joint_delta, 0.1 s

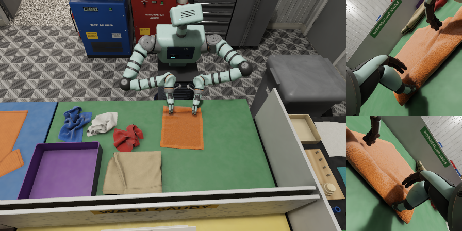R joints 63 42 -63 131 58 -127 129, 473 -78 825, 23 -2 -97, 97 0 23, 53, tips 12 6 105, 18 72 105, 3 72 106. L joints 97 54 -100 132 46 -90 133, 487 81 825, 26 -3 -97, -94 21 -26, 45, tips 13 -11 105, 18 -69 105, 4 -68 105. Torso joints 161. Base. Camera 1321 -165 1953, -58 7 -81, 6 100 5

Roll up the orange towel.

R485493458506396494509496t501503500i500498500m500497500 L455486491509410427552497t500498500i500502500m500502500 B500500500
